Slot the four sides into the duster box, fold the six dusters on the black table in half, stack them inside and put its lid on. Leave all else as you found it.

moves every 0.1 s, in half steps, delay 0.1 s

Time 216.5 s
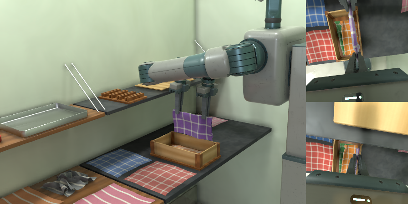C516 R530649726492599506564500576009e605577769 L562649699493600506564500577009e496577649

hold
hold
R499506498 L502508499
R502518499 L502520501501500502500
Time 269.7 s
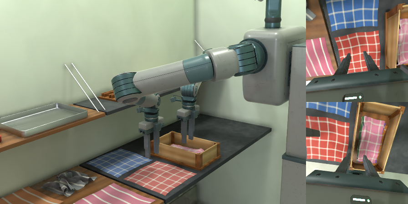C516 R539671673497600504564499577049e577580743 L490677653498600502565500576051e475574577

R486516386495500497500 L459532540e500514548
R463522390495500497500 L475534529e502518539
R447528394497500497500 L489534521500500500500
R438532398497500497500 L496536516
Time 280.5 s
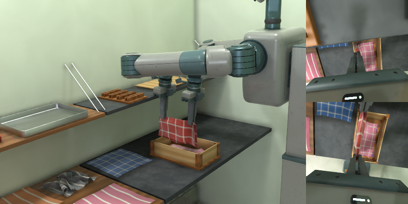C516 R542647674492599507565500576009e577567748 L509647702493599507565499576002e479563622

hold
hold
hold
hold
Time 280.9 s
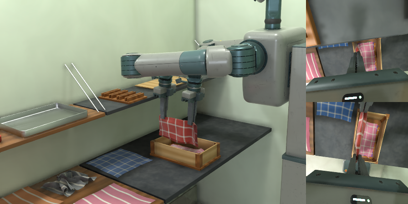C516 R542647675492599507565500576009e577567748 L509647702493599507565499576002e479563622

hold
hold
hold
hold
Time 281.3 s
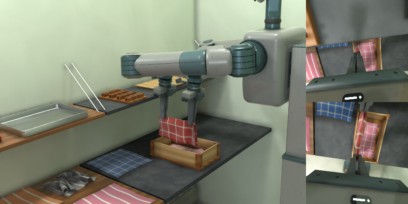C516 R542647674492599507565500576009e577567748 L509647702493599507565499576002e479563622

hold
R501508498 L502506499499500502500
R499518498 L501516498
R498532494 L499530496
R497542495 L497540495
R494548491 L494548493
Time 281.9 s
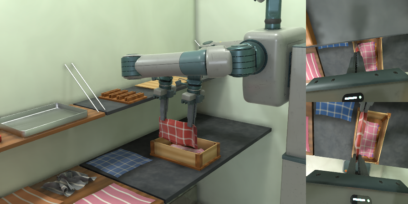C516 R542651674493599507565500576009e577570747 L509651702492599506565501576002e480565622

R493552489 L494550491
R493552489499500502500 L495552489
R496550491 L496550491499500502500
R501550498495500505500 L501550498497500505500
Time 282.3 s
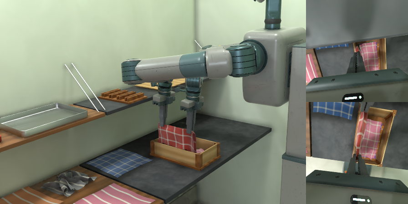C516 R540660672492599506565500576009e576576745 L507660700492599506565501576002e480570621

R508546506493500506500 L508546506493500506500
R517542516494500508500 L517540516494500508500e523522548
R525536524493500506500 L523536525493500506500e527520555
R528534530493500506500 L528534530495500505500e527516555
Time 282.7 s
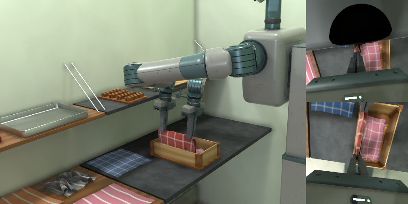C516 R542667674489599503565505576009e580581748 L509667702489599503565505576002e483574627

R529532532 L528532530495500505500e528520553
R528532530495500505500 L528532530495500505500
R528534530495500505500 L528532530495500505500
R528536530495500505500 L528534528495500505500
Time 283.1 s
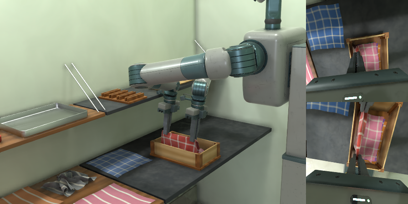C516 R546672679486599500564509576009e588585754 L513672707486599500564509576002e487577635

R528536528495500505500 L528536528495500505500
R528534528495500503500 L528536528495500505500
R528536528495500503500 L528536528495500505500
R528536528495500503500 L528536528495500505500
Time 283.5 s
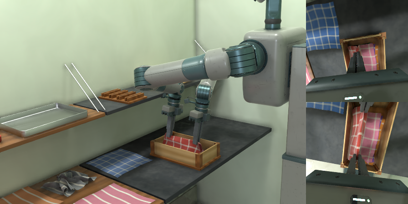C516 R550679684484599497564513576009e595589759 L517679712483599496564514576002e493581642

R528536528495500505500 L526536528495500505500
R526536528495500505500 L526536528495500505500
R528538528493500506500 L526536526495500505500
R526538528 L526538526
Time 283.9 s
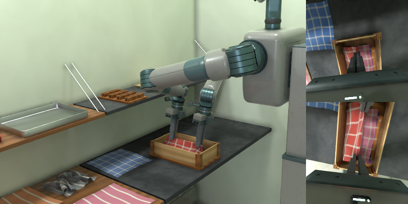C516 R554684688482598495564516575009e603592763 L521684716481598494564517575002e499586649

R526536526495500505500 L526536526497500505500
R525534524 L525534524497500505500e546522542
R523532523497500503500 L522530521
R517526518497500503500 L517524518499502502500
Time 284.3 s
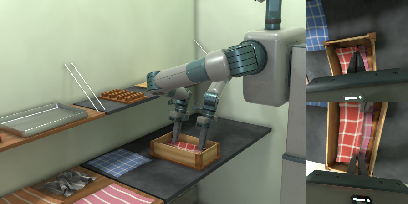C516 R557690693480598492563519575009e611595766 L524690720479597492563520575002e506589655

R514520513 L514518513499502502500
hold
R505504503 L505504503
hold
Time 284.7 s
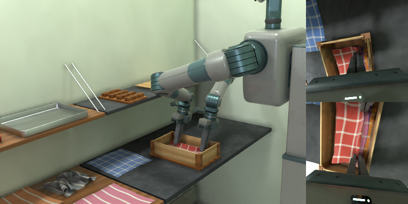C516 R559692694479597491563521575009e615596768 L526692722478597491564521574002e509591658

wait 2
R499498498 L501498498
hold
R497498497
L499498496
hold
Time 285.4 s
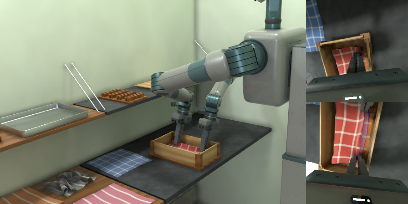C516 R559692695479597491563521575009e615596768 L526692722478597491564521574002e509591658

R499498496
hold
hold
hold
R501498498500500500513 L499498498500500500520
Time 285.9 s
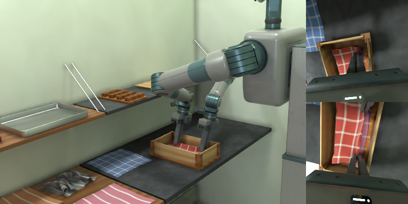C516 R559692694479597491563521575009e614596767 L526692722478597491564521574002e509591658

hold
hold
L501498498
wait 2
R502488499 L504486499
R506474500 L506474498
